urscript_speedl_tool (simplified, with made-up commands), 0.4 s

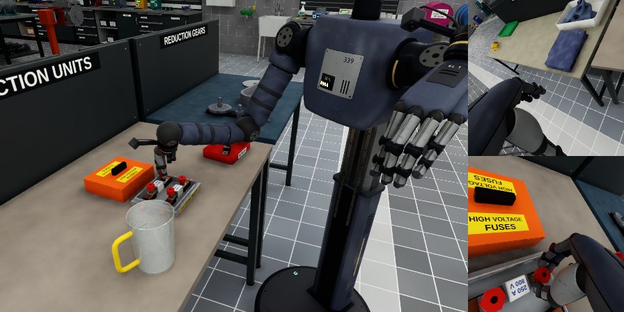R -238 597 963, 0 100 0, -36 0 93, 23, tips 15 26 124, 24 64 126, 5 64 126, -10 42 56, -22 42 51. L 244 212 392, 0 100 0, 82 0 58, 96, tips 15 12 123, 21 -106 124, 4 -106 125, -13 -107 122, -28 -104 102. Base. Camera 659, 1 48 88, 100 -2 0

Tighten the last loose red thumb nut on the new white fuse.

right: speedl(in_tool([-0.001, 0.001, -0.002, 0.00, 0.00, 0.01]), a=5)
right: rq_move(166)
right: set_thumb([-0.001, -0.009, 0.000])
right: set_index([0.001, 0.020, -0.002])
right: set_middle([0.000, 0.018, -0.001])
right: set_ring([0.003, -0.008, 0.008])
right: set_little([0.001, -0.007, 0.008])
left: speedl(in_tool([0.000, 0.000, 0.000, 0.00, 0.00, 0.00]), a=5)
left: rq_move(0)
left: set_thumb([0.000, 0.000, 0.000])
left: set_index([0.000, 0.000, 0.000])
left: set_middle([0.000, 0.000, 0.000])
left: set_ring([0.000, 0.000, 0.000])
left: set_little([0.000, 0.000, 0.000])
set_base([0.000, 0.000, 0.000])
